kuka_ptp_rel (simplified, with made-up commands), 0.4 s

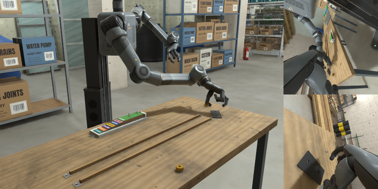R joints 28 12 -39 69 -24 -73 42, 646 -176 56, 3 -54 -84, 100 -4 7, 36, tips 17 10 113, 27 82 114, 6 44 74, -13 40 66. L joints 78 117 -121 120 -18 48 19, 385 301 218, 47 -26 -84, 35 93 -9, 36, tips 17 -10 113, 27 -82 114, 6 -44 74, -13 -40 66. Torso joints 801. Base. Camera 531 -1569 525, -21 94 -28, 98 21 -2

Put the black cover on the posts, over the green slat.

R: PTP_REL {A1 -0.04, A2 -0.04, A3 -0.81, A4 -2.28, A5 -0.37, A6 2.62, A7 0.80}
R: GRIP(36.2)
L: PTP_REL {A1 0.00, A2 -0.19, A3 -0.03, A4 -0.24, A5 0.17, A6 0.08, A7 -0.10}
L: GRIP(36.7)
